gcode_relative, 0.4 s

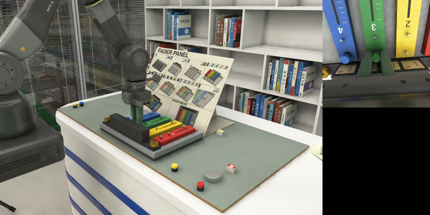R 433 -129 74, 0 0 -100, 0 -100 0, 17. Base. Camera -120 -880 465, 62 70 -34, 75 -67 -1

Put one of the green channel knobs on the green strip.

G91 G1 X0.0 Y-0.2 Z-7.0 A0.0 B0.0 C0.0 S0.0
